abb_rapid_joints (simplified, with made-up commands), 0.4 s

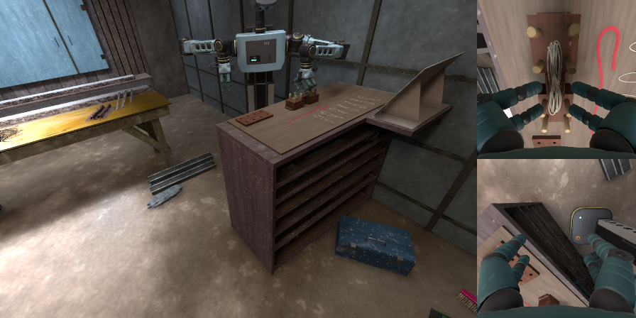R joints 108 61 -98 122 -78 93 60, 399 -215 1028, 0 0 -100, -100 0 0, 89, tips 18 -53 131, 19 53 131, -19 53 131, -19 -53 131. L joints 68 63 -65 123 -95 99 92, 400 231 968, 0 0 -100, 82 57 0, 34, tips 19 25 110, 19 -25 109, -19 -25 109, -19 25 109. Torso joints 696. Base. Camera 1682 -66 1403, -82 -8 -57, -4 100 -8
T_ROB_R: MoveAbsJ [108.3,61.4,-97.7,121.5,-78.3,92.6,59.5], v10, fine, tool0;
T_ROB_R: g_MoveTo 89.4;
T_ROB_R: Set_thumb [18.4,-52.7,131.3];
T_ROB_R: Set_index [18.6,52.8,131.4];
T_ROB_R: Set_middle [-18.6,52.8,131.4];
T_ROB_R: Set_ring [-18.6,-52.8,131.0];
T_ROB_L: MoveAbsJ [68.0,63.2,-64.9,123.0,-95.4,99.3,91.7], v10, fine, tool0;
T_ROB_L: g_MoveTo 34.2;
T_ROB_L: Set_thumb [18.6,25.3,109.6];
T_ROB_L: Set_index [18.6,-25.1,109.5];
T_ROB_L: Set_middle [-18.6,-25.2,109.5];
T_ROB_L: Set_ring [-18.6,25.2,109.5];
Set_torso [696.2];
Set_base [0.0,0.0,0.0];

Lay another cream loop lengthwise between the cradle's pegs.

T_ROB_R: MoveAbsJ [108.3,61.5,-97.7,121.5,-78.3,92.6,59.5], v10, fine, tool0;
T_ROB_R: g_MoveTo 89.5;
T_ROB_R: Set_thumb [18.4,-52.6,131.3];
T_ROB_R: Set_index [18.6,52.6,131.2];
T_ROB_R: Set_middle [-18.6,53.2,131.4];
T_ROB_R: Set_ring [-18.6,-53.3,131.4];
T_ROB_L: MoveAbsJ [67.0,79.8,-60.7,120.1,-90.2,97.6,51.7], v300, fine, tool0;
T_ROB_L: Set_thumb [18.6,25.8,109.7];
T_ROB_L: Set_index [18.6,-24.6,109.4];
T_ROB_L: Set_middle [-18.6,-24.9,109.4];
T_ROB_L: Set_ring [-18.6,25.5,109.4];
